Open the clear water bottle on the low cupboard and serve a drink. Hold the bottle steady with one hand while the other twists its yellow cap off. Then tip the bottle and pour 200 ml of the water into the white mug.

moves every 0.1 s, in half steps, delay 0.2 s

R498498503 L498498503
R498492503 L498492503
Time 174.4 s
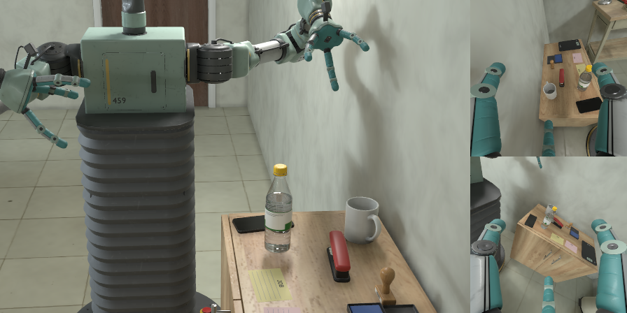C522 R415610587589539521522503402142t500418647i571541647m429541647e333636615 L565603660516549414410471467142t500582647i571459647m429459647e549615767

R499480502e500482500 L499480502e501482498
R499462502e500464500 L499462502e502464497
R499446502e501448498 L499444502e502446497
R498436503e502442497 L498436503e504440498
R498440503e502444497 L498438503e504442498
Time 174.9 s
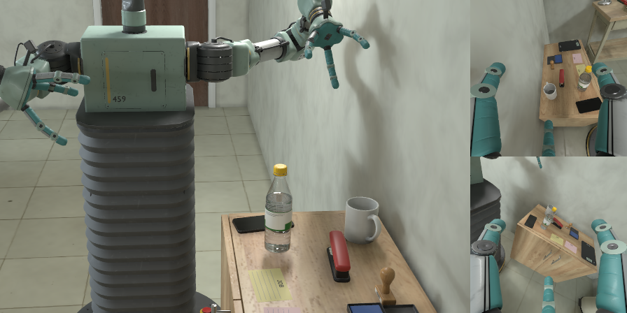C522 R415605586589539521522504402142t500418647i571541647m429541647e333631615 L565598660516549414410471467142t500582647i571459647m429459647e549611767

R498444503e501448498 L496444502e502448497
R499450502e500452500 L497450501e502450497
R499452502e500454500 L499452502e501454498
R497454501e500456500 L499452502e501454498
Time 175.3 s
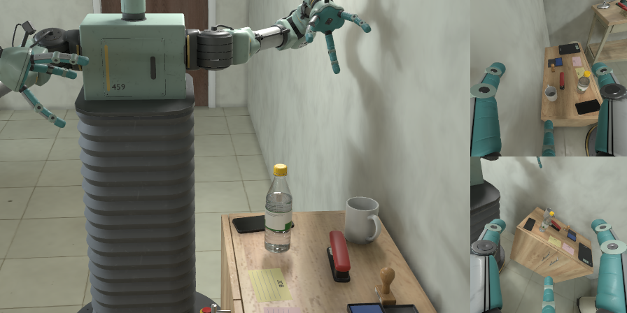C522 R415597587589539521522504402142t500418647i571541647m429541647e333622615 L565590660516549414410471467142t500582647i571459647m429459647e550601767

R496456502e502458501 L498456503e501458498
R498458503e501458503 L498458503e499458502
R498468503e499466504 L498468503e499466502
hold
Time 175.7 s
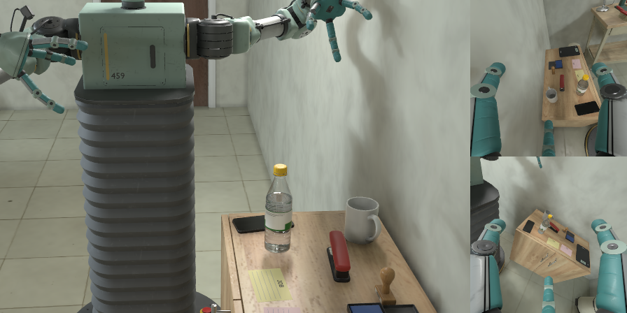C522 R414589586589539521522504402142t500418647i571541647m429541647e333615615 L565582660516549414410471467142t500582647i571459647m429459647e550594767

hold
hold
hold
hold
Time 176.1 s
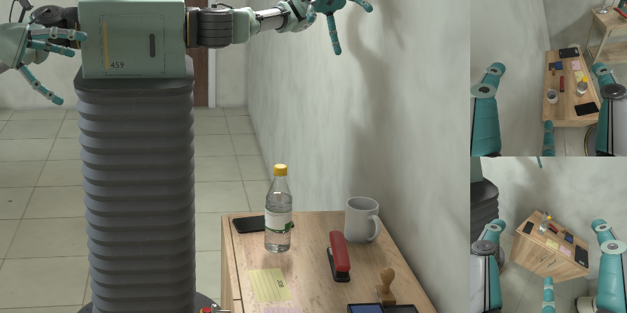C522 R415587587589539521522504402142t500418647i571541647m429541647e333612615 L565580660516549414410471467142t500582647i571459647m429459647e549592767

hold
L502502489
L506508473499500497500
L513522444500500493500
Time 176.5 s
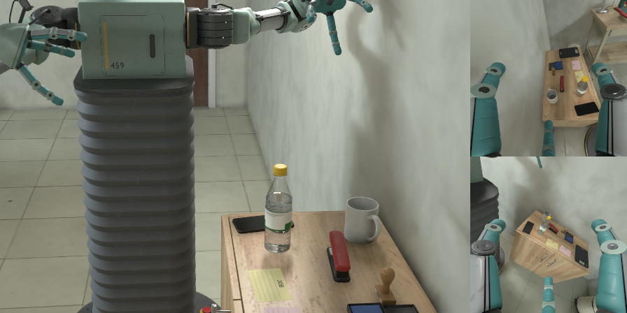C522 R414587587589539521522504402142t500418647i571541647m429541647e333612615 L565580659517549414410471467142t500582647i571459647m429459647e549591767

L520534420499500490500
L522546402499502487500
L521556396498504484500
L514568399499508480500
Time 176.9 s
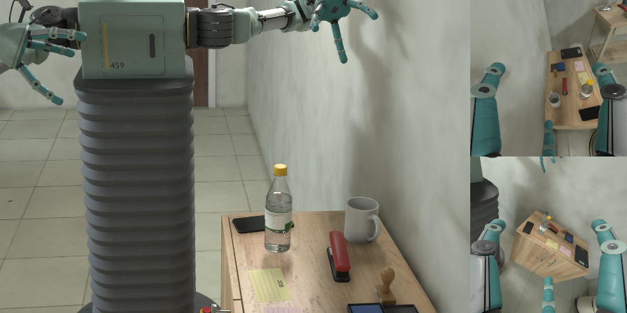C522 R415587586589539521522504402142t500418647i571541647m429541647e333612615 L569586645519547414408477467142t500582647i571459647m429459647e556590760

Re501500498 L504578407498514477500e545514436
L494588419496520478500
L483598431494526477500
L475606447492530480500
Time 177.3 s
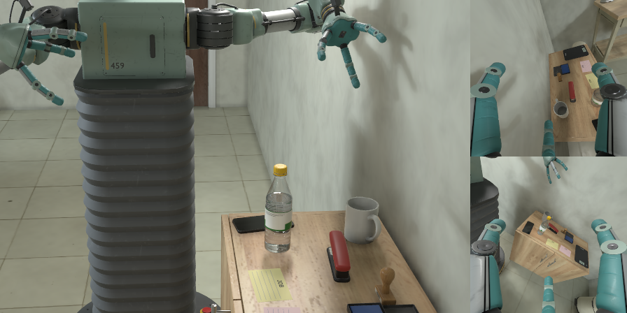C522 R415587586589539521522504402142t500418647i571541647m429541647e333612615 L570598630518545412404486474142t500582647i571459647m429459647e564591750

L465612462489536483500
L458614477488540489500
L456612487488542497500
L460596495490536501500
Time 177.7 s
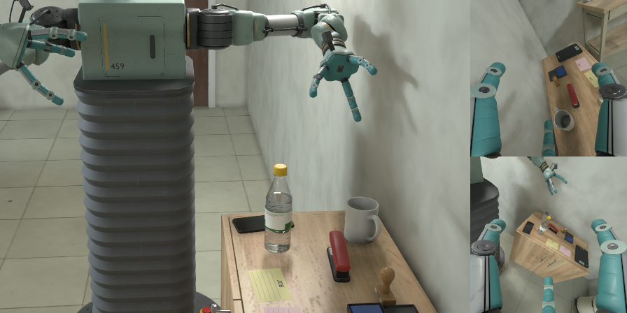C522 R415586587589539521522504402142t500418647i571541647m429541647e333612615 L565617622504539408400496494142t500582647i571459647m429459647e565595747

L468576501491528503500
L473560501492522504500
L473558501493522507500
L465572503492526509500
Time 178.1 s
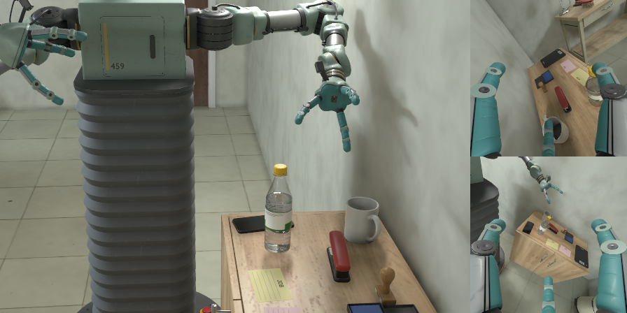C522 R415587587589539521522504402142t500418647i571541647m429541647e333612615 L559632621486533407401495513142t500582647i571459647m429459647e568586741

L455594506491530513500
L447608511490530515500
L443614513488526514500
L441614516487516508500
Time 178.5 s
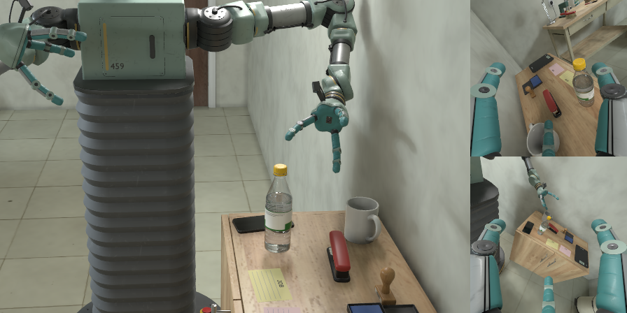C522 R415587586589539521522504402142t500418647i571541647m429541647e333612615 L552647621470527409405489528142t500582647i571459647m429459647e574583727

L442610519484506502500
L444600523482492495500
L451588523481484490500
L461570522484480487500e496570418
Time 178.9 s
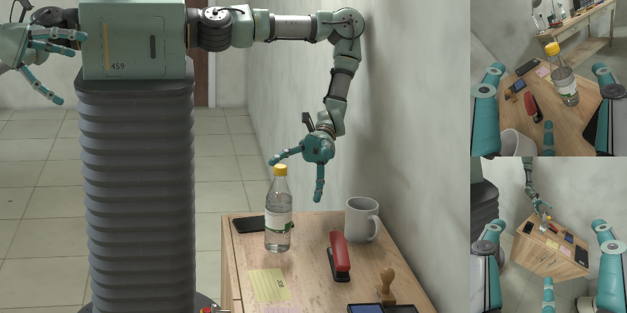C522 R415587586589539521522504402142t500418647i571541647m429541647e333612615 L542666624463518409407489535142t500582647i571459647m429459647e577594710

L473550518488480485500
L481530514492484490500
L489516509494490491500
L494506506
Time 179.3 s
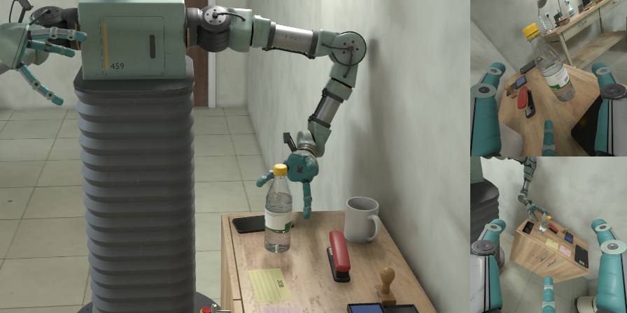C522 R415587586589539521522504402142t500418647i571541647m429541647e333612615 L537677627475513404403498525142t500582647i571459647m429459647e577604699

hold
L496498502500498500500
hold
hold
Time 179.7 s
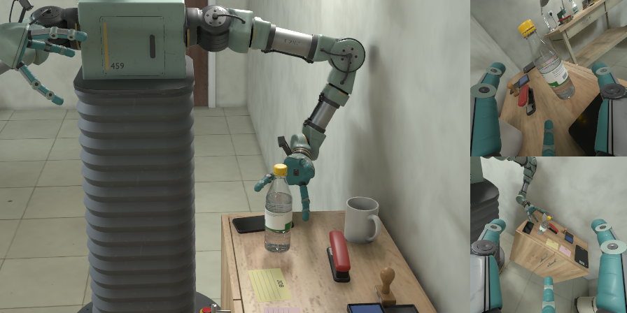C522 R415587586589539521522504402142t500418647i571541647m429541647e333612615 L537677627477512403403500523142t500582647i571459647m429459647e576606698

L499496502
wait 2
L499494502
hold
L498494503
hold
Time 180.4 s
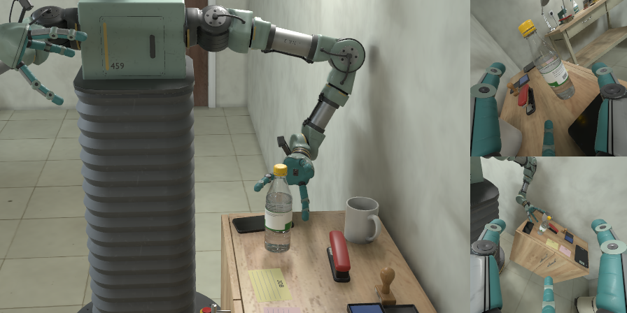C522 R415587586589539521522504402142t500418647i571541647m429541647e333612615 L537677627477512403403500523142t500582647i571459647m429459647e576606698

hold
hold
L495500489t500497500i497502500m503502500
L493504478497500501500t500488500i490506500m510506500
L489510459t500488500i490506500m510506500
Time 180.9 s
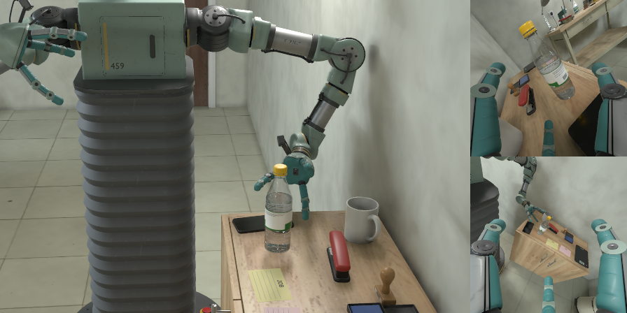C522 R415587586589539521522504402142t500418647i571541647m429541647e333612615 L537677627477512403403500523142t500582647i571459647m429459647e576606698

L485512447497500501500t500490500i491505500m509505500
L483512436497500501500t500494500i497502500m503502500
L481508435497500501500t500495500i496502500m504502500
L483504436497500501500t500496500i496502500
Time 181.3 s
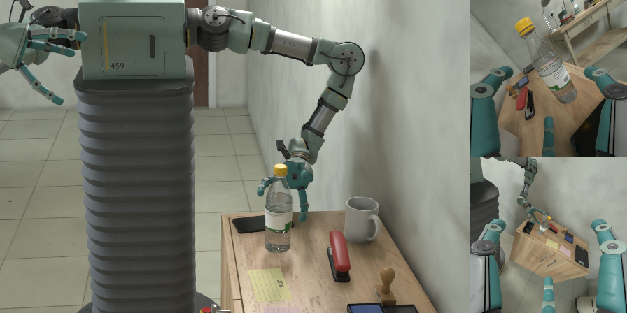C522 R415587586589539521522504402142t500418647i571541647m429541647e333612615 L535679619477511403403500523120t500567647i559466647m441466647e575610693

L484502441t500501500m504502500
L487500451497500501500t500500499m502501500
L488498461t500499500i495503500m505503500
L492498473t500488500i483510500m517510500
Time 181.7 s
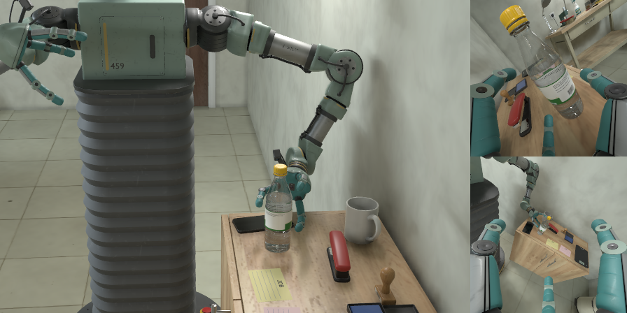C522 R415587586589539521522504402142t500418647i571541647m429541647e333612615 L532680609477509403403500523113t500565647i556468647m444468647e574614687

L492498483t500497500i496502500m504502500
L496498492t500502500i505497500m495497500
hold
hold
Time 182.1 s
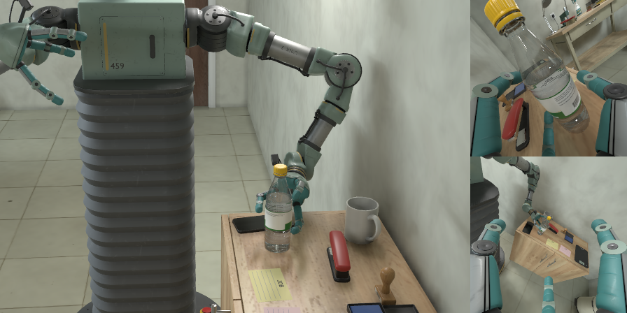C522 R415587586589539521522504402142t500418647i571541647m429541647e333612615 L531680604477509403403500523100t500560647i549472647m451471647e573615685

Lt500495499i497502499m503502499
Lt500485500i491505500m509505500
Lt500486500i491506500m509506500
Lt500492500i490506500m510506500
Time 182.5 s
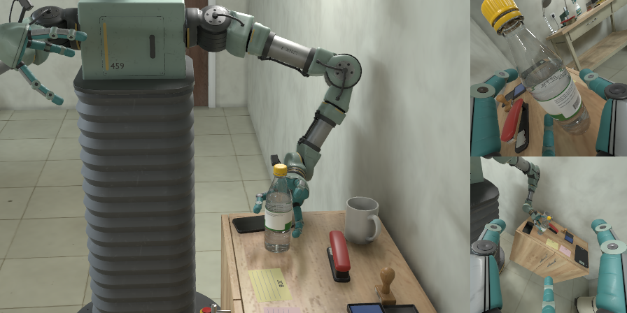C522 R415587586589539521522504402142t500418647i571541647m429541647e333612615 L531680604477509403403500523099t500557647i550471647m450471647e573615684

Li490506500m510506500
Lt500510500i490506500m499499500
Lt500502500i494503499m505504499
Lt500488499i481511495m519512496
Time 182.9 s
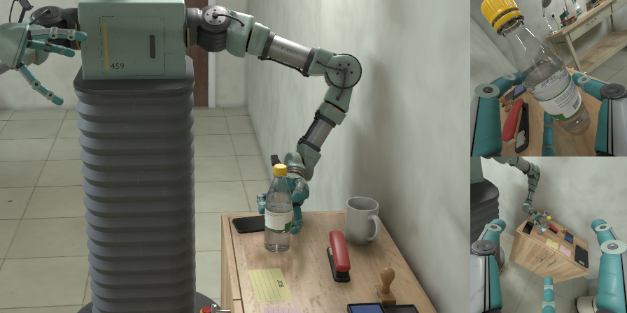C522 R415587586589539521522504402142t500418647i571541647m429541647e333612615 L531680604477509403403500523083t500552647i540477647m458475647e573615684

Lt500473495i469518488m533520489
Lt500473494i470518487m531519488
Lt500463490i474521487m527521487
Lt500462489i483521491m517521491
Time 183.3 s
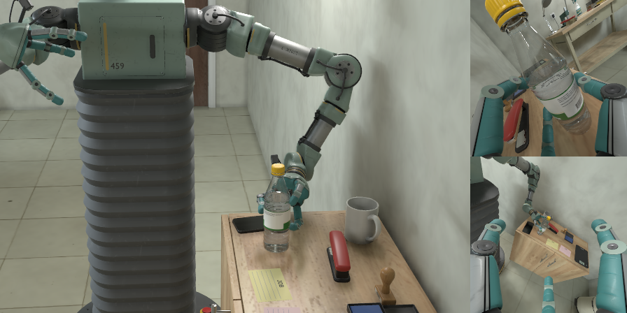C522 R415587586589539521522504402142t500418647i571541647m429541647e333612615 L531680604477509403403500523061t500550646i524480643m474480644e573615684

Li488521493m511520493
Lt500470493i485516492m514516492
Lt500476495i489513494m509512495
Lt500481497i495510497m504509498
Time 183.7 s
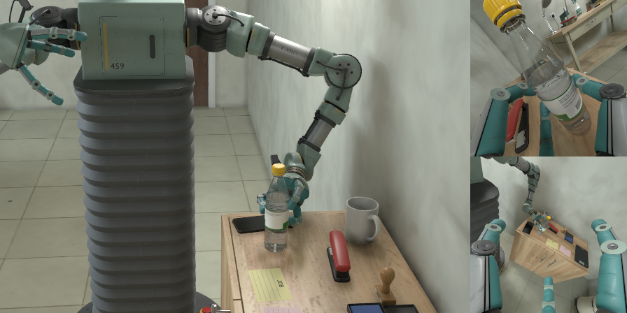C522 R414586587589539521522504402142t500418647i571541647m429541647e333612615 L531680604477508403403500523048t500547646i517483643m483483642e573615684

Lt500485498i499508499m499507500
Lt500487498i502507500m497506500
Lt500488498i503506500m496505500
hold
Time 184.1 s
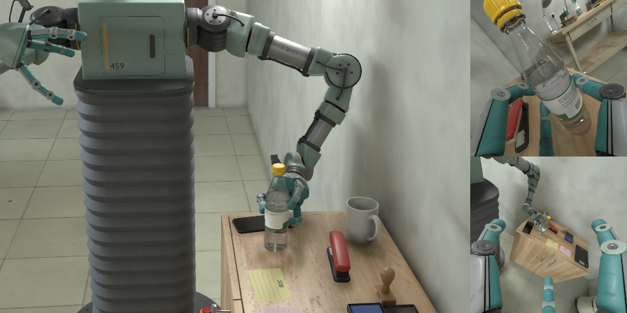C522 R415587587589539521522504402142t500418647i571541647m429541647e333612615 L531680604477509403403500523051t500548647i518482643m482482643e573615685

Lt500488499
Li501507500
hold
hold
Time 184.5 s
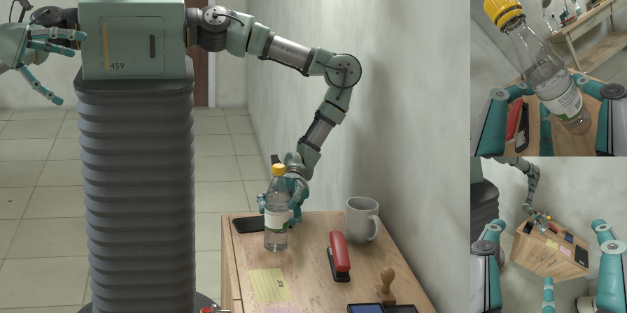C522 R415587586589539521522504402142t500418647i571541647m429541647e333612615 L531680604477509403403500523052t500549647i519481643m481481643e573615684

hold
hold
hold
Lt500484498i498509498m501507499
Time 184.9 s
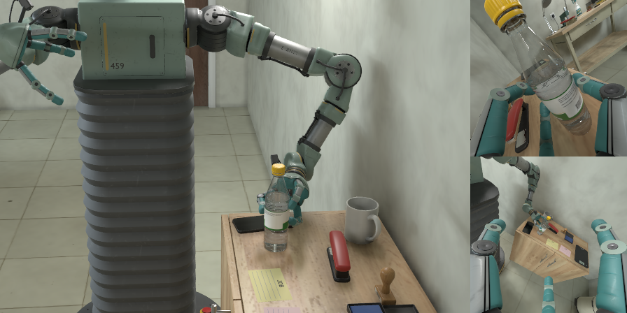C522 R415586587589539521522504402142t500418647i571541647m429541647e333612615 L531680604477508403403500523053t500549647i519481644m481481643e573615684

Lt500474494i487515492m512513493
Lt500466491i480519486m519518488
Lm518518488
Lt500465490i481520487m518518488
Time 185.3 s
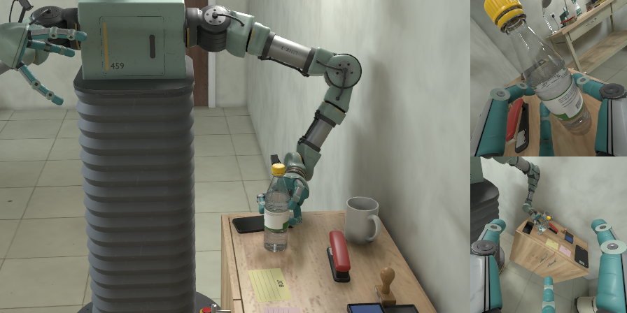C522 R415587586589539521522504402142t500418647i571541647m429541647e333612615 L531680604477508403403500523050t500548647i517482643m483482643e573615684

Lt500469492i487518492m511516493
Lt500472493i491516494m507514495
Lt500475495i495514496m503513497
Lt500478496i498513497m500511498
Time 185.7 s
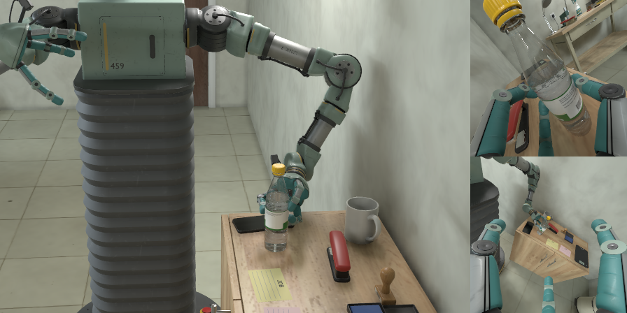C522 R415586586589539521522504402142t500418647i571541647m429541647e333612615 L531680604477508403403500523044t500547647i513483641m487483641e573615684

Lt500480496i500512498m498510499
Lt500477495i498513497m501511498
Lt500467491i488519490m511518491
Lt500464489i484521487m514520488
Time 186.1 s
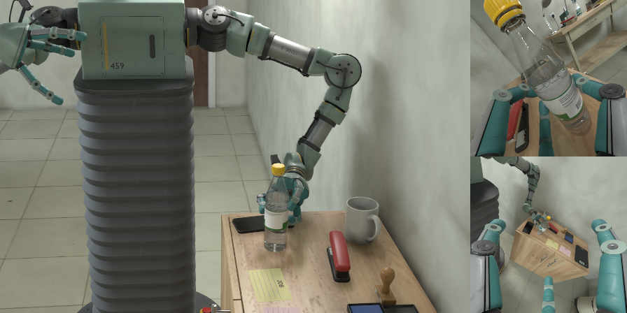C522 R414587587589539521522504402142t500418647i571541647m429541647e333612615 L531680604477508403403500523046t500548647i514482642m486483642e573615684

Li485522487m514520489
Li486521488
Lm512519490
hold
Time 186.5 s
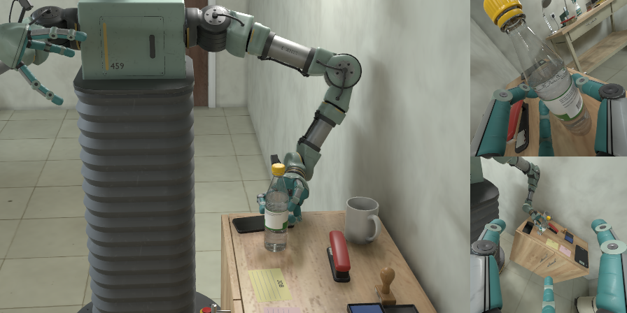C522 R414587586589539521522504402142t500418647i571541647m429541647e333612615 L531680604477509403403500523044t500547647i513484641m487483641e573615684

Lt500466490i487521489m511520490
hold
Li488521490m510520491
R501498503t500504500i497498500m503498500 L499496502
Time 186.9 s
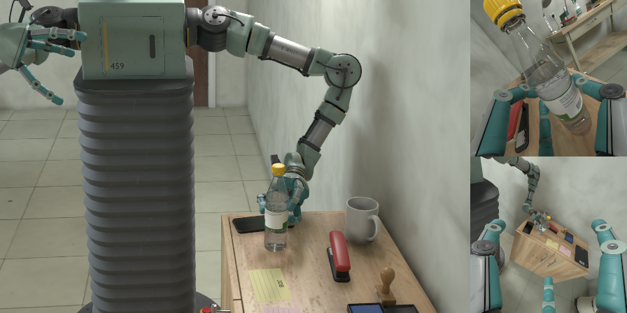C522 R414586587589539521522504402142t500418647i571541647m429541647e333612615 L531680604477509403403500523043t500547647i513484641m487484641e573615684

R512502508503504507500t500512500i490494500m510494500 L499486502
R529510514506508516500i490494500m510494500 L494474501
R560524525512514532500t500509499i491495499m509495499 L480452501498496499500
R588540537517520547500t500506500i491495500m509495500 L462436503498492499500i490521490
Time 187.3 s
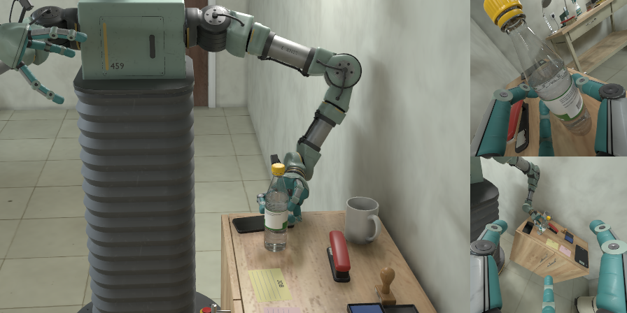C522 R416587587589541521520505402131t500426647i564537647m436537647e334612615 L531680604477509403403500523043t500547647i512484641m486484642e573614685

R612556548519524558500t500506500i490495500m510495500 L437436504500486500500e499494490
R623568553517528564500t500506500i490494500m510494500 L418448504499482502500
R632580554515528568500t500507500i490494500m510494500e619450447 L404468504499480502500t500467491i491521491m510519491
R635586553512528568500t500507500i490494500m510494500e644446449 L397486504500480500500
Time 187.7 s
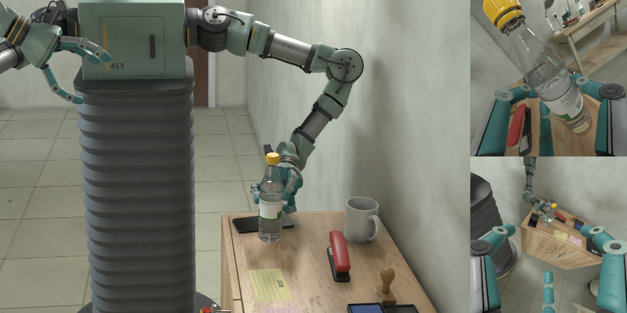C522 R431595592577562516506518402108t500435647i552530647m448530647e343605608 L525671604483509402402500517043t500547647i512484641m486484642e574613685

R638590548507528569500t500508500i490494500m510494500e666440456 L396498505500478500500
R640590545502528569500t500508500i490494500m510494500e686432470 L396506505500478500500
R642586536497528570500t500509500i490494500m510494500 L399512507500478500500
R638580527495528566500t500509500i490494500m510494500 L402514507500480500500t500466490i492522490m509519491
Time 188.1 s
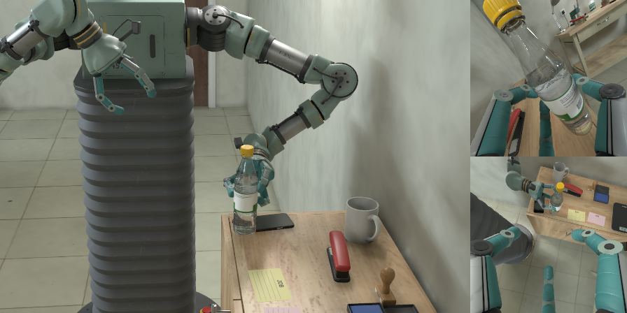C522 R453611600548587511482522404083t500445647i540523647m460523647e370595601 L508669604495509401400500505043t500547647i512484641m486484642e566627675

R623566517490524558500t500511500i495497500m505497500 L415516506500482500500
R604552509490520548500t500512500i496498500m504498500 L427516505500484500500
R574534504490516534500t500512500e629468540 L447510503
R548520500493510522500t500508498i486492496m514492496e589486532 L465506503498494499500
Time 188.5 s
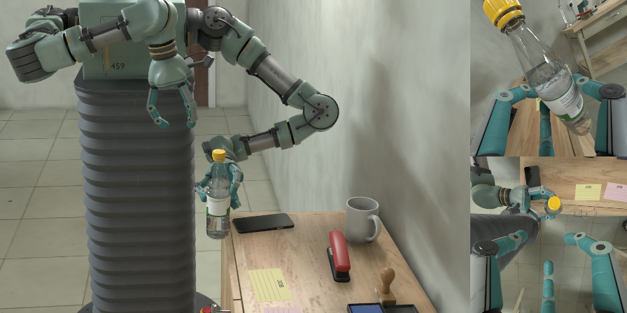C522 R475625604513599504461509408060t500457647i531518647m469518647e403583604 L493672605507509401400500493043t500548647i512484641m486484642e553645669

R522510500496506509500t500503500i499499500m501499500 L479502503
Rt500501500 L489498502499498502500i493523491m509520491
hold
R498498503 L499496502
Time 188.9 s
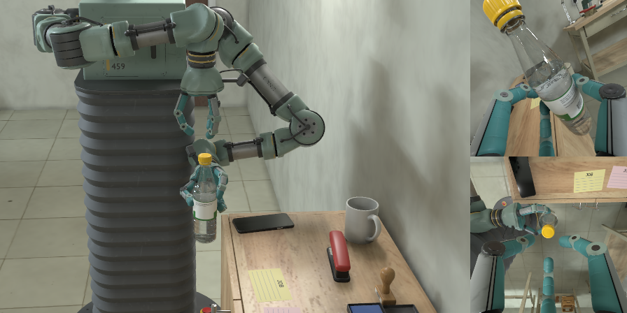C522 R484629604500600500455500411044t500466646i525514646m475514646e414581608 L488674605511509401401501489043t500548647i512484641m486484642e548650668

Ri501501500m499501500
hold
R498496503
hold
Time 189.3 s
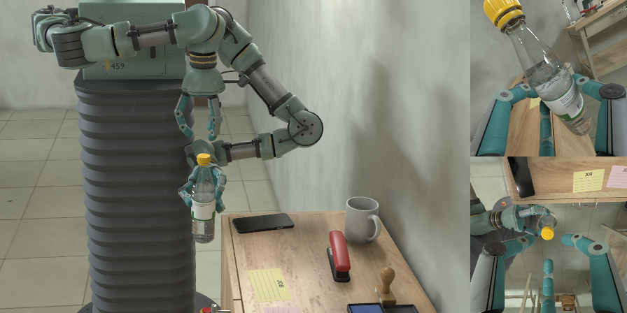C522 R484629604500600500455500411050t500467646i529516647m471516647e414582608 L488674605511509401401500489043t500548647i512484641m486485642e548650669

R495494504
R494494506
Lt500465490i494524491
R497496505
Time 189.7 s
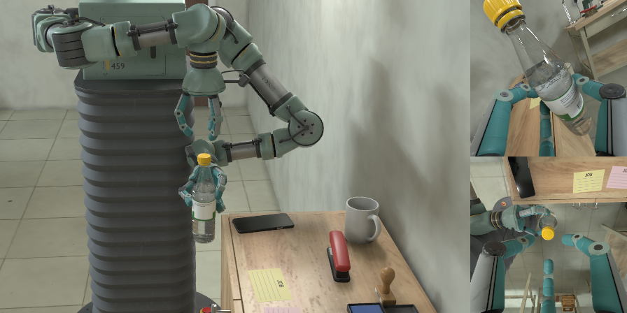C522 R484629604500600500455500411050t500467646i529517647m471517647e414581608 L488674605511509401401500489043t500548647i512484641m486485642e548650669

hold
hold
R498508503t500501500i498499499m502499499
R496518502t500506498i491495497m509495497
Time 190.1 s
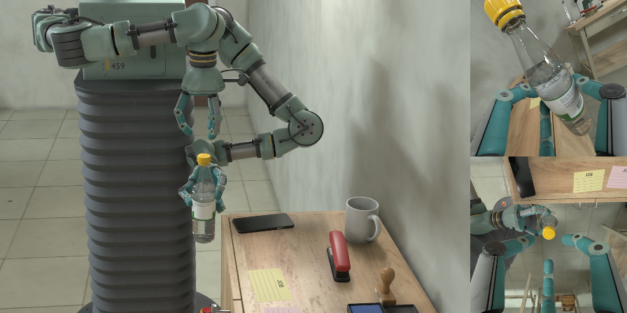C522 R484629604501600500455500411050t500467646i529517647m471517647e414581608 L488674605511509401401500489043t500548647i513485641m486485642e548650669

R496536502t500502499i496498499m504498499
R494546501502500501500t500507498i491495497m509495497
R496554502t500498502i504502502m496502502 Li495524491m508520491
R496554502t500497502
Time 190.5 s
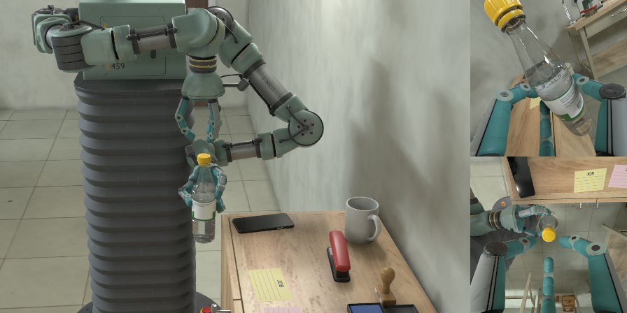C522 R483635604500600500455500411035t500472645i521512644m479512644e414585607 L488674605511509401401500489043t500548647i513485641m486485642e548650669

R496548502
R498540503
R498528503
R498518503
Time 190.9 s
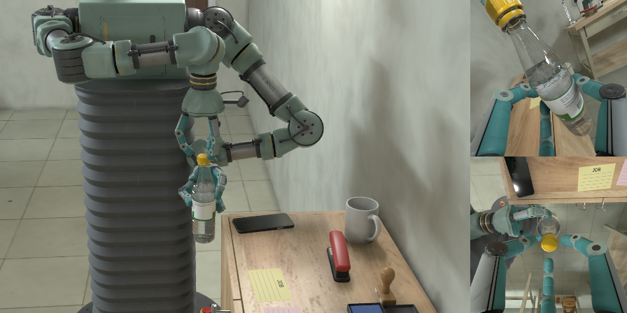C522 R483643604500600501455501411046t500468647i527515647m473515647e413591607 L488674605511509401401500489043t500548647i513485641m486485642e548650669

hold
hold
Lt500464489i495525491m507521492
Rt500505500i496498500m504498500
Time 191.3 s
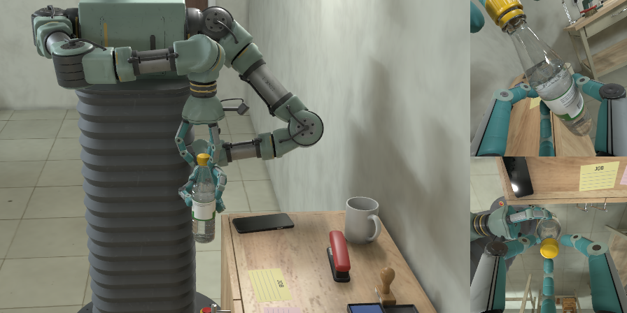C522 R483645604500600501455500411046t500468647i527515647m473515647e413592607 L488674605511509401401500489043t500548647i513485641m486485642e548650669

Rt500506500i495497500m505497500
Rt500506500i495497500m505497500
Rt500506500i495497500m505497500
Rt500506500i495497500m505497500 Li496525491
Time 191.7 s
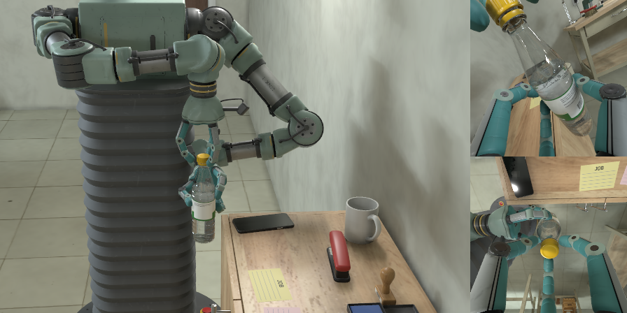C522 R483645604500600501455500411036t500474647i523513647m477513647e413592607 L488674605511509401401500489043t500548647i513485641m486485642e548650669

Rt500506500i495497500m505497500
Rt500506500i499499500m505497500
Rt500507496i490494495m510494495
Rt500521488i472484482m527484482
